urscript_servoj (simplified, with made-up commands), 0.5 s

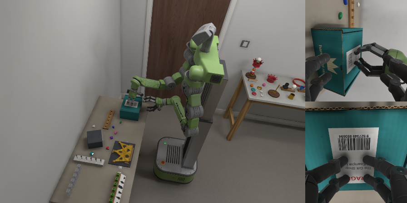R joints -25 5 39 66 132 126 69, 538 0 942, 17 1 -98, -1 100 0, 23, tips 19 -20 147, 18 19 147, -18 20 147, -18 -20 147. L joints -65 -36 13 121 93 83 48, 389 38 985, 93 0 -38, 38 -1 93, 89, tips 18 53 147, 18 -52 147, -18 -52 147, -18 52 147. Torso joints 795. Base. Camera 275 1361 2294, 4 -72 -69, -99 -14 9
right: servoj([-0.4423, 0.0907, 0.6836, 1.1476, 2.2981, 2.1953, 1.2073])
right: rq_move(208)
right: set_thumb([0.019, -0.020, 0.147])
right: set_index([0.018, 0.019, 0.147])
right: set_middle([-0.018, 0.020, 0.147])
right: set_ring([-0.018, -0.020, 0.147])
left: servoj([-1.1273, -0.6278, 0.2269, 2.1051, 1.6299, 1.4432, 0.8419])
left: rq_move(76)
left: set_thumb([0.018, 0.053, 0.147])
left: set_index([0.018, -0.052, 0.147])
left: set_middle([-0.018, -0.052, 0.147])
left: set_ring([-0.018, 0.052, 0.147])
set_torso([0.795])
set_base([0.000, 0.000, 0.0000])

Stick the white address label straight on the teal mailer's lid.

right: servoj([-0.4813, -0.0613, 0.7719, 1.2643, 2.2302, 2.2903, 1.1800])
right: rq_move(202)
right: set_index([0.018, 0.022, 0.147])
left: servoj([-1.1327, -0.6561, 0.2219, 2.1260, 1.6217, 1.4446, 0.8561])
left: rq_move(0)
left: set_thumb([0.018, 0.074, 0.147])
left: set_index([0.018, -0.074, 0.147])
left: set_middle([-0.018, -0.074, 0.147])
left: set_ring([-0.018, 0.074, 0.147])
set_base([0.000, 0.000, -0.0001])
